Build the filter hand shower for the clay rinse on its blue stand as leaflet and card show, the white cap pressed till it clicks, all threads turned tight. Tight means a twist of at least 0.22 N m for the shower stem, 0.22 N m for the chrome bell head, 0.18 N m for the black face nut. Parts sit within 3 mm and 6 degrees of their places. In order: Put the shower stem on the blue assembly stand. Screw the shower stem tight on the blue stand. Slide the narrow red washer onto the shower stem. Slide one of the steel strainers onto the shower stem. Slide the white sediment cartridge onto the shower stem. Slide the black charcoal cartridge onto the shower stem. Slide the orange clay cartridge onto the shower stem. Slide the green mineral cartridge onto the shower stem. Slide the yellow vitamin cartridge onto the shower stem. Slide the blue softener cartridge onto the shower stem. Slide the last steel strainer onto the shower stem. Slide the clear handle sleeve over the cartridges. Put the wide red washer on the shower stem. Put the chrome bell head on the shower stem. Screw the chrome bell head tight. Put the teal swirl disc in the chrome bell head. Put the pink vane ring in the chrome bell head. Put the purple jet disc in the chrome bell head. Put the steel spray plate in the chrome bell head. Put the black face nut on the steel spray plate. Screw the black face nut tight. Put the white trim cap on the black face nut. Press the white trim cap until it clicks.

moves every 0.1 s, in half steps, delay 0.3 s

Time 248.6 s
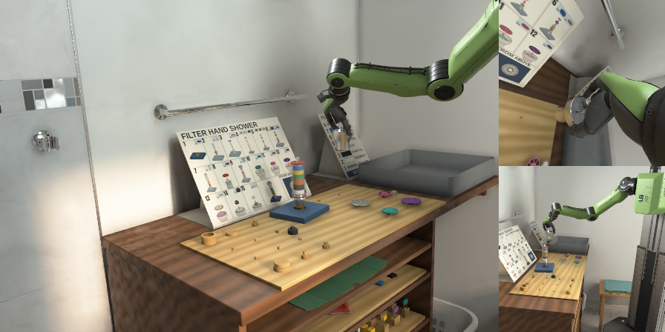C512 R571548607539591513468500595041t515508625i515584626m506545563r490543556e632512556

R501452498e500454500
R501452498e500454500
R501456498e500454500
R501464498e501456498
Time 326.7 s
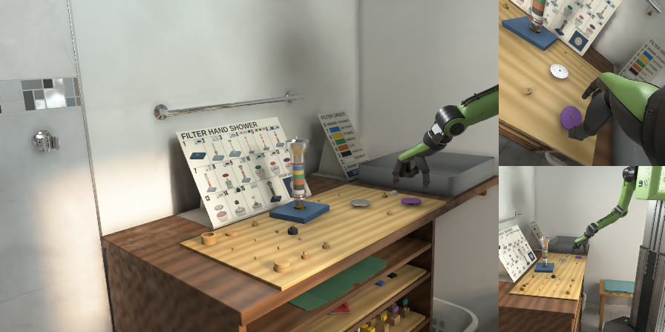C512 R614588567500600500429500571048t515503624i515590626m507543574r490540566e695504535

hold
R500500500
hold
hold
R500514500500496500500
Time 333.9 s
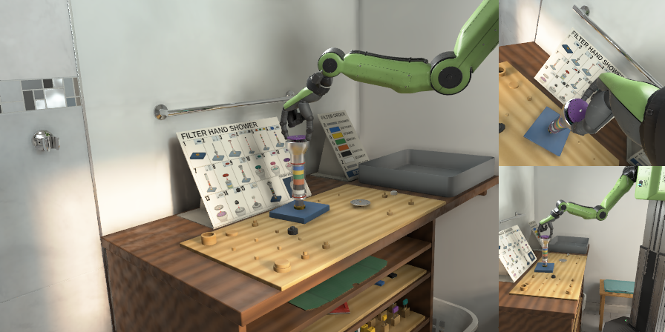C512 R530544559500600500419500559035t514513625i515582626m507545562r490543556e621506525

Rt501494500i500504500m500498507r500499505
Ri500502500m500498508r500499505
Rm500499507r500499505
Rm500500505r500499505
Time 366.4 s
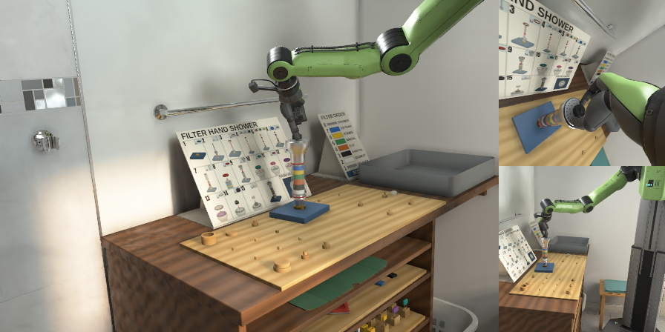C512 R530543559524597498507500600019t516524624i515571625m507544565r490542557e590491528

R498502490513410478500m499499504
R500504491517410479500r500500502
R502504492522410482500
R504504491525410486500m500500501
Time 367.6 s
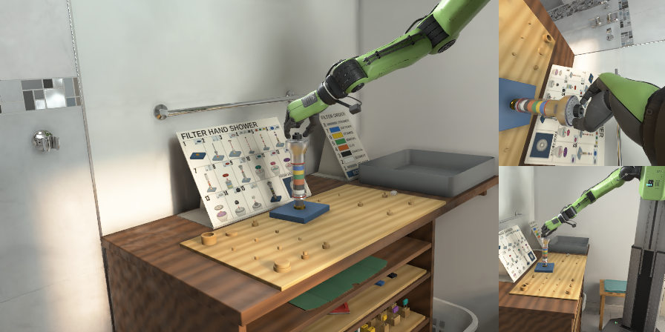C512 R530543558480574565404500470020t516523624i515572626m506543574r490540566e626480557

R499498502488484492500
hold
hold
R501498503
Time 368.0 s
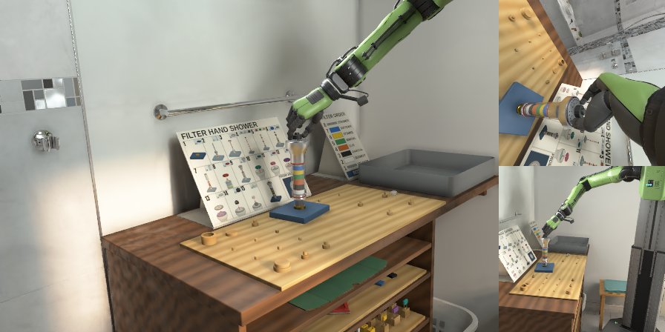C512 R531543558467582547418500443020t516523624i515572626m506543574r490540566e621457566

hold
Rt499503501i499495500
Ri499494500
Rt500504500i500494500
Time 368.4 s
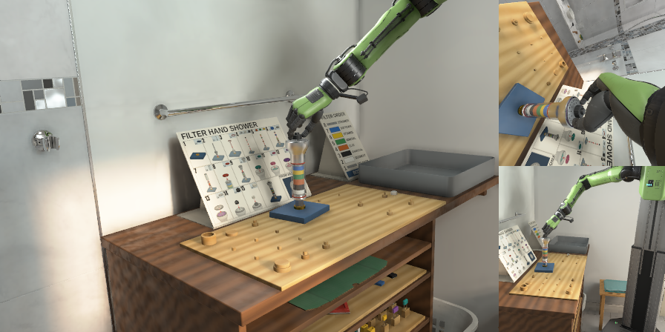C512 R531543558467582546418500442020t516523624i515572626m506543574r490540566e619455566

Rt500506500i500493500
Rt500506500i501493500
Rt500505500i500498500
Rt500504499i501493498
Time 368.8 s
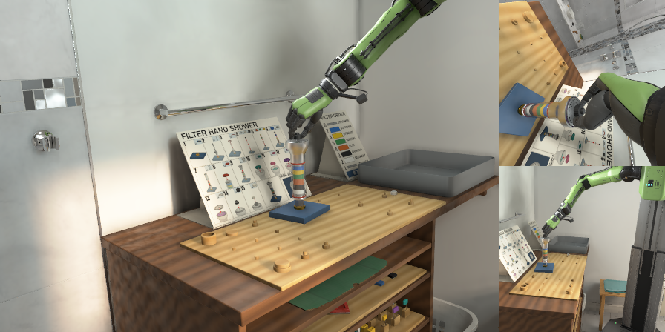C512 R531543559467582547418500442014t515526625i515567626m506543574r490540566e619455566

Rt501511497i502487496m500500497r500500497
Rt502517494i503480493
Rm500500497r500500497
Rt502518494i503480493m500500497r500500497
R501500498501504503500m500500497r500500497
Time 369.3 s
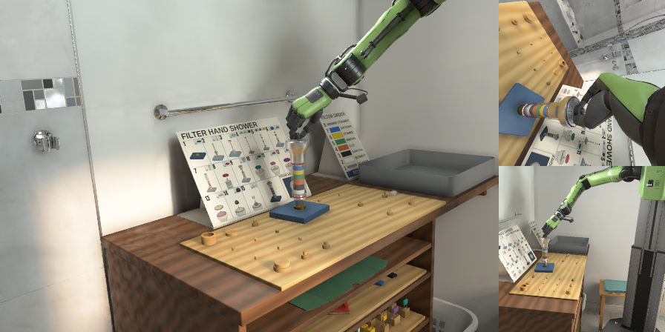C512 R531543558467582547418500442011t515529625i515565626m506544573r490540565e619455566

R501500498506512505500m500500497
R501500498513528509500m500500497r500500497
R497502496520544510500
R494502495514560507500t501518495m500500497r500501497
R491500496504572502500
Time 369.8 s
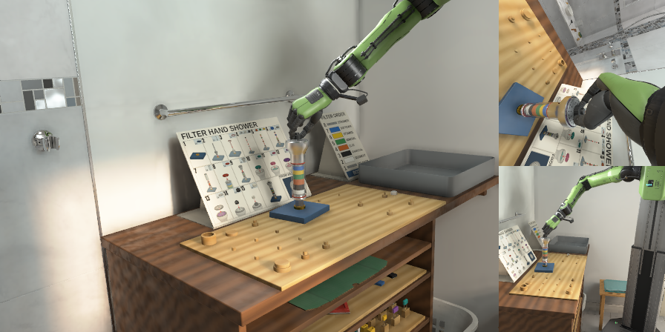C512 R531543558467581548417500444010t515529624i515564626m506544569r490540561e621457566

R489498499490582497500m500500497r500501498
R489496504480588499500
R490494506474590503500
R494494508474592507500i503480494m500501499r500502499
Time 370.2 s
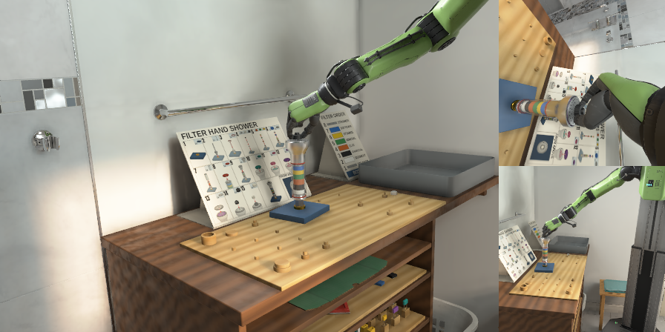C512 R530543558487575565402499482010t515529624i515564626m506544566r490541557e625482556

R496494509473592514500
R498496508478592518500
R502496510481592520500
R503496508485592522500
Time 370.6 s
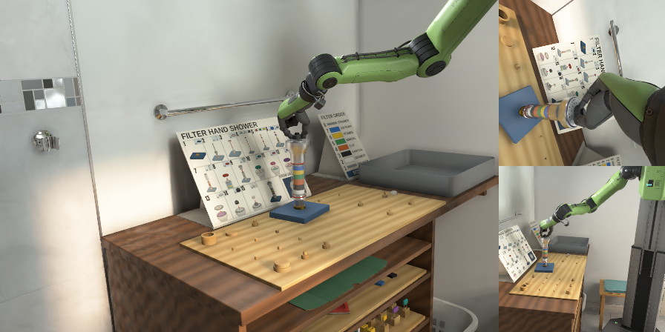C512 R530543558523585547410500544010t514529624i515564626m506544564r490542556e613495542

R504496506491592522500
R506498505494592522500
R506498505499594520500
R507498504503594517500
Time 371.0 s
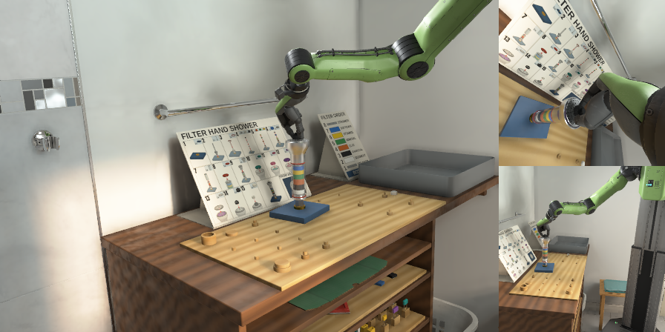C512 R530543559532594515456500590011t514529624i515565626m506545563r490543556e600495534

R505498503503582513500
R504498500503562508500
R503498499503536504500
hold
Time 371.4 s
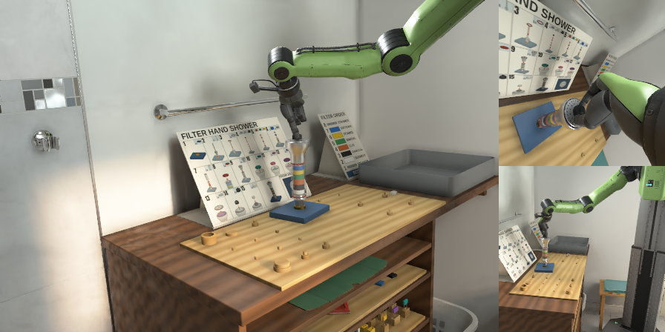C512 R530543559521598495520500598010t515529624i515565626m506545563r490543556e589491528

hold
R501500498502500501500t502513496i503484495
R500500500502498501500t500505499i501495499
R500500500500492500500t500499500i500501500
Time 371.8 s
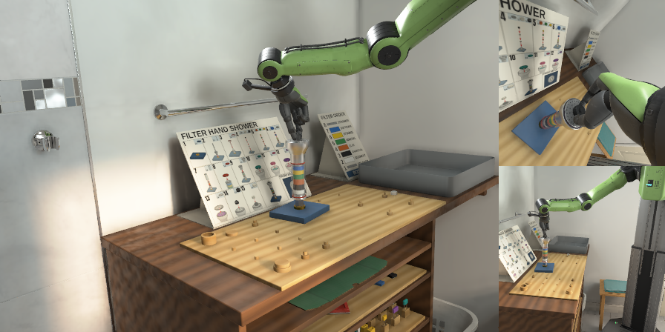C512 R530543559516598491548500588010t515529624i515565626m506545563r490543556e583487525

R500500500499480497500t499498500i499502500
R498500499498452495500t499497500i499503500
R496500498498426490500t499496500i499504500
R497500496498412486500t499494500i500506499m500498503r500498504
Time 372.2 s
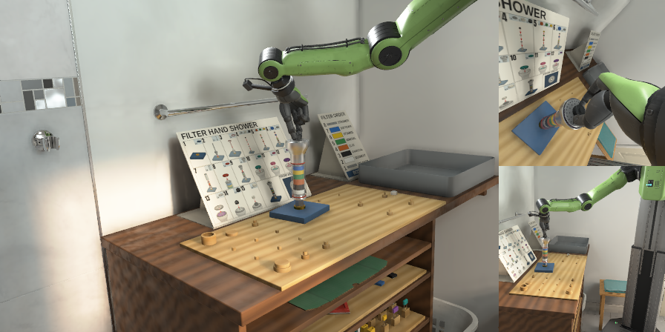C512 R530543559516598492546500589012t516528625i515566626m506545563r490543556e584488525

R497502496500410482500t500496500i501504499m500497505r500497506
R496502494503412479500i501501499m500501507r500498507
R496502494508412479500m500500506r500499506
R497502492512412479500m500501506r500500505
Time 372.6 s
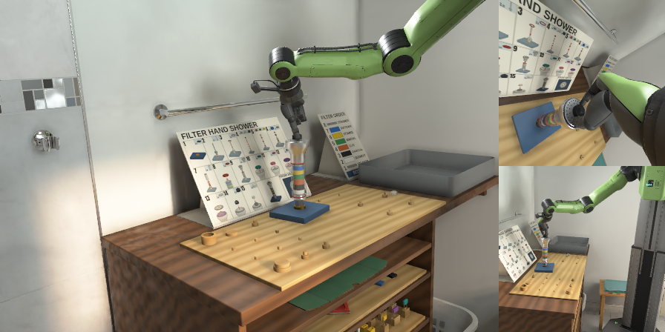C512 R530543559523597498509500600017t515525625i514569626m506545563r490543556e593493530

R500502491514414480500m500499504
R503502490520414483500m500500502
R503504490523414485500m500500501
R504504491524414487500
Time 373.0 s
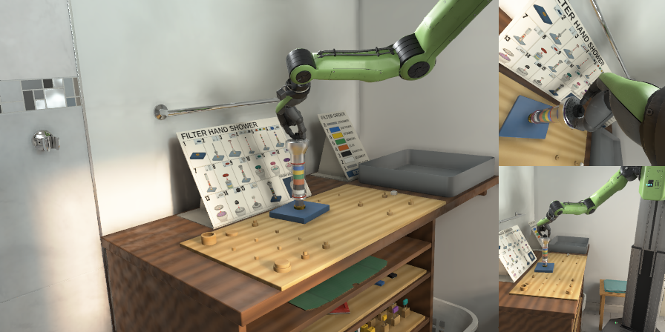C512 R530543559532592524441500581021t515522625i515572625m506543571r490540564e604495536

R506506492526416493500
R510506494523416498500
R511504496517418502500
R511502501505424503500
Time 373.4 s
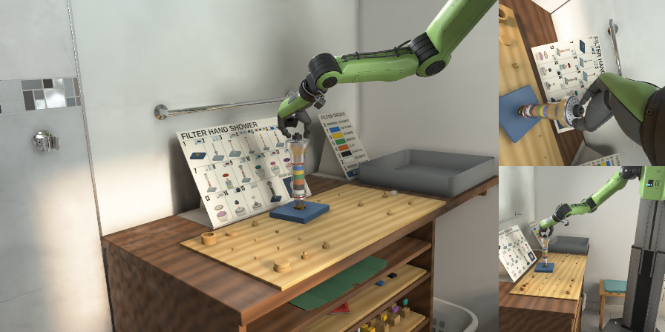C512 R530543559517582555405500530021t515522625i515572625m506543574r490541566e616493545

R508502502496434500500
R505502503489450495500
R503500504486466493500
R502498501489482495500
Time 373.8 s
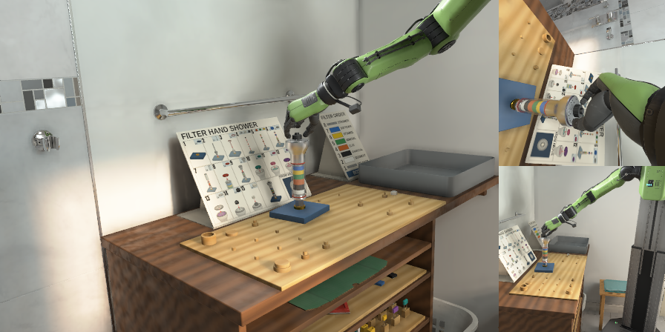C512 R531543558481574565404500472021t515522625i515572625m506543574r490541566e626477559

R502498501
R502498501498500499500
hold
hold
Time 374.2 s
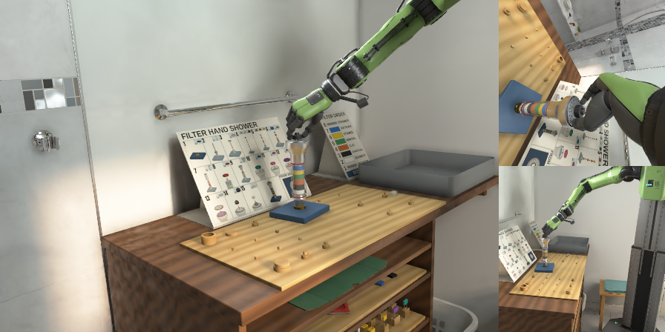C512 R531543558467579552415500447021t515522625i515572625m506543574r490541566e622460565

Rt500505500i500496500
R500500500t500506500
Ri500496500
Rt500505500i500496500
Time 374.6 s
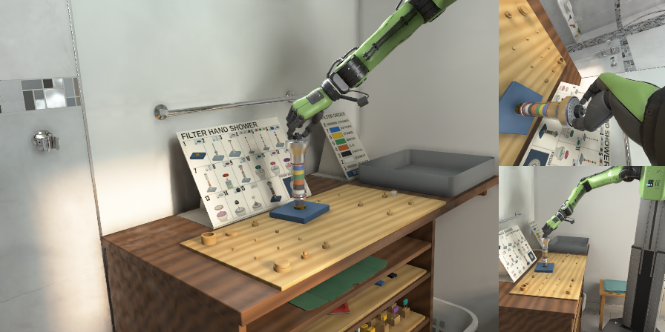C512 R531543558468580551415500447021t515522625i515572625m506543574r490541566e622459566

Rt500505500i500496500
Rt500500499i500496500
Rt500503499i500497499
Rt501510497i501491497m500500499r500500498
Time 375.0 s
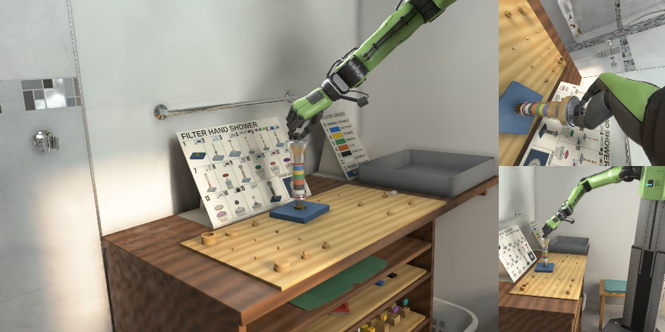C512 R531543558468580551415500447014t515527625i515568625m506543574r490541566e622459566

Rt501517495i502486495m500500497r500500497
Rt501518494i502484495
Rt501518495i502485496m500500497r500500497
R501500498504504502500t501517495m500500497r500500497
R499500497507512504500m500500497
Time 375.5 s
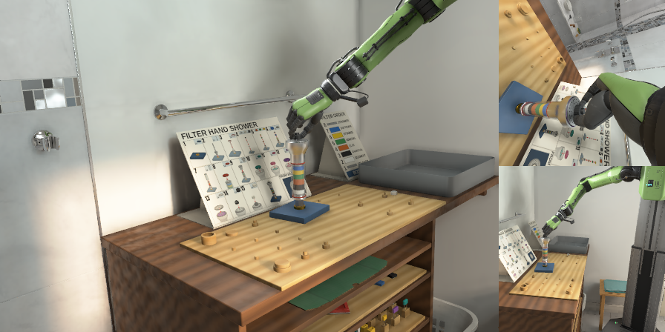C512 R531543558468580551415500447010t515529624i515565625m506543572r490541564e622459566

R499500497510530507500m500500497r500500497
R495500497513548506500
R490500497505566503500i502484495m500500497r500501497
R487500498496576498500
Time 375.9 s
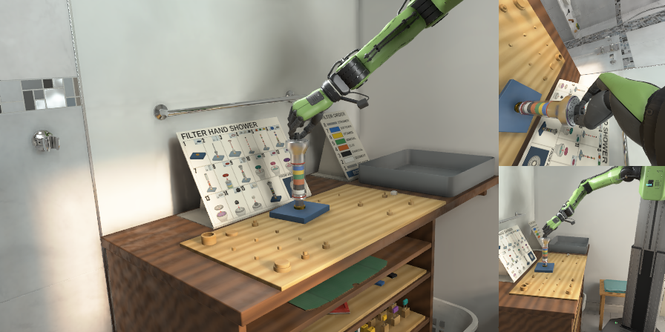C512 R531543558469577555412500452010t515530624i515565625m507543568r490541561e623462565

R488498501486584497500
R488496505478586500500m500501498r500501498
R491494509474588507500
R495494511474588512500
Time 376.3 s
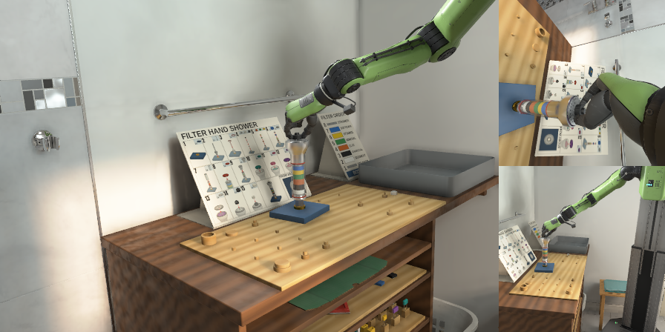C512 R530544558493576565400499491009t515530624i515565625m507543566r490541558e624485554

R497494512477588515500
R499494511480588517500
R502496510484588519500
R504496511489590522500
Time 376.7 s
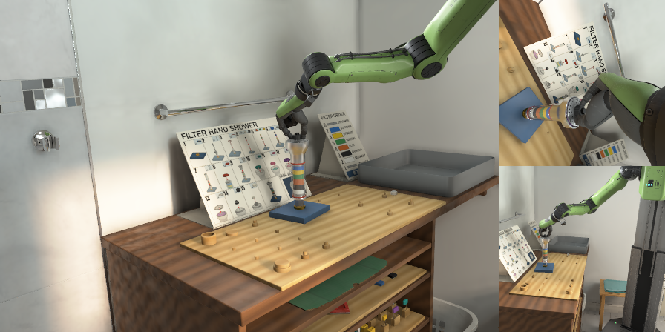C512 R530544558528588539418500558010t514530624i515565625m507544564r490542556e611496540

R505496509493592523500
R507496508497592521500t504516495m500501499r500501500
R507496508500592518500
R506498505504590515500
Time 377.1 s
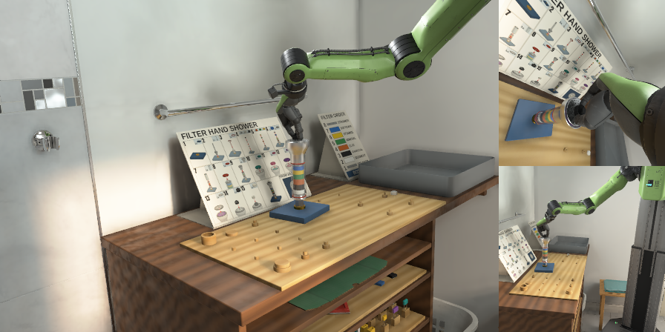C512 R530543559530595509468501595010t514530624i515566625m507544564r490542556e599495533

R507498504505578512500
R505498503505560507500
R504498502505536504500t500514496
R504498502
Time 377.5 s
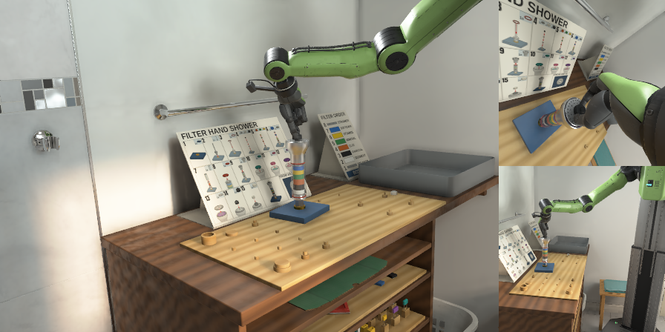C512 R530543559519598493531501595010t516531624i515566625m507545563r490543556e588491527

hold
hold
Rt500507498i502491498
R501500503502498501500t500501500i500500501
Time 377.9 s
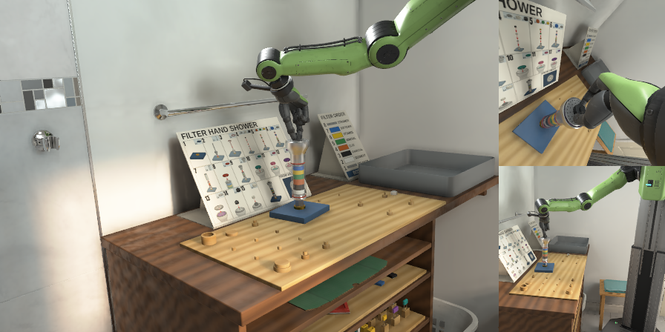C512 R530543559515598491551501586010t517531624i515566625m507545563r490543556e582487524

R501500503502490501500t500498500i500501500
R503500504501478498500t500497500i500502500
R501500503498452495500t500496500i500503499
R499500502498426490500t500496500
R497500501498414486500
R496502498500412482500t499496500i499500500m500499504r500498504
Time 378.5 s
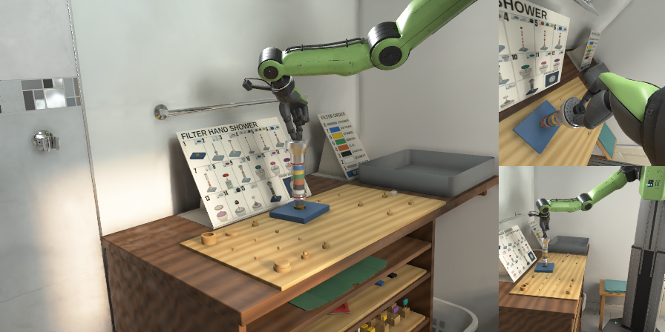C512 R530543559516598492544500590013t517529624i515569626m507545563r490543556e584488525

R496502494503412479500i500499500m500498507r500497506
R497502492508410479500m500498508r500497507
R497502492512412479500i501500500m500499507r500499506
R500502491514412480500t499499500r500500504
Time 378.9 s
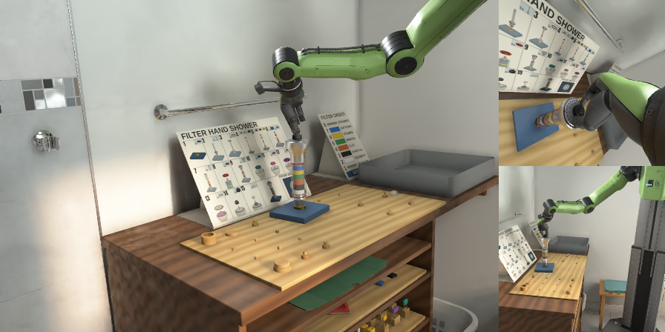C512 R530543559527596503488500599018t516525624i515572625m507545563r490543556e595494531

R502502492519414480500r500500503
R503504490521414484500m500501502
R504504491524414487500
R506504492526414493500
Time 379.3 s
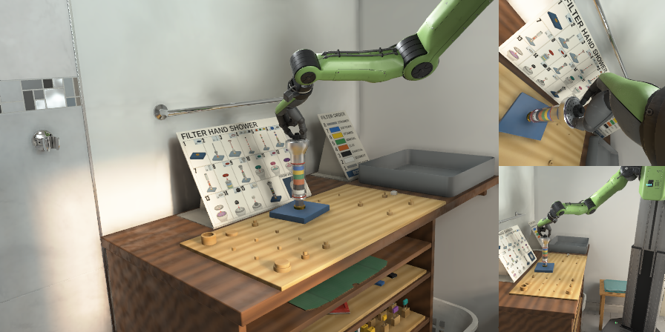C512 R530543559531590530431500572019t516523624i515571625m507543572r490540564e606496537

R509506495523414498500
R511506496517416502500
R512504499508422502500
R508502502498432499500
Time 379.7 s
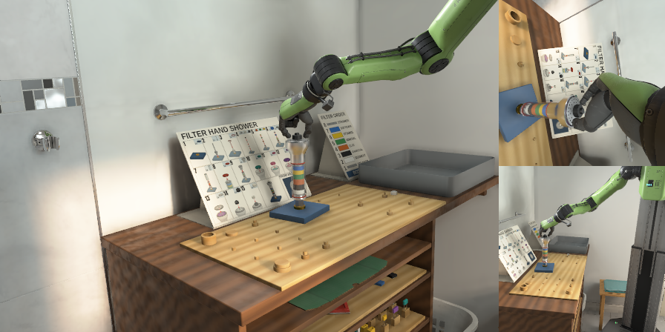C512 R530543559511580560402500518020t515522624i515571625m507544574r490540566e619492547

R507500504489448495500
R505500504486464493500
R502498501489482495500
hold
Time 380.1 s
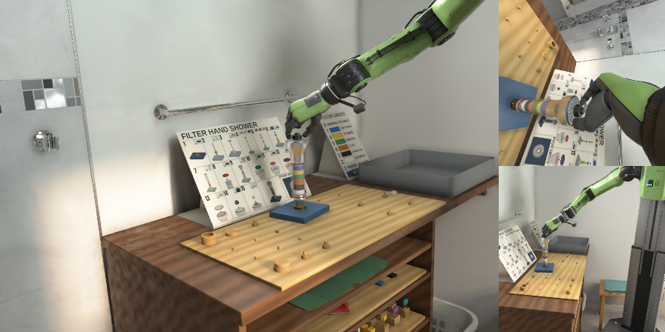C512 R531543558475574562407500462020t515522624i515571625m507544574r490540566e626472562

hold
hold
hold
hold
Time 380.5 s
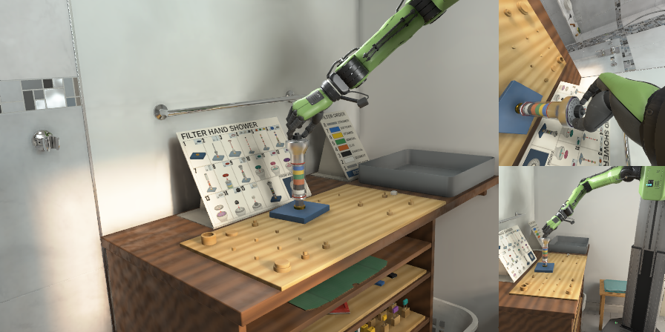C512 R531543558468579552415500447020t515522624i515571625m507544574r490540566e622460565

Rt500504500i500496500
R500500500
Rt500504500i500496500
Rt500504500i500496500
Ri500496500
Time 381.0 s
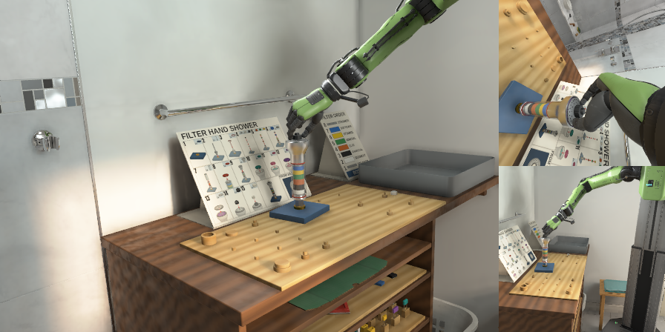C512 R531543558468579552415500447018t515524624i515570625m507544574r490540566e622460565

Rt500503500i500495500
Ri500497499
Rt500508498i501491498m500500498r500500498
Rt501515496i502486495m500500497r500500497
Rt501516495i502484495
R500500500502502501500t501517495i502483495m500500497r500500497
R500500500504506502500m500500497r500500497
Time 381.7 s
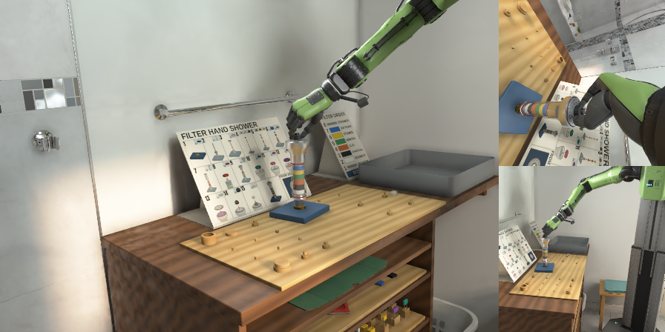C512 R531543558468579552415500447012t515528624i515566625m507544574r490540566e622460565

R499500497508520506500i503483495m500500497
R496500498513540506500m500500497r500500497
R493502496509560504500
R490500497500574500500m500500497r500501497
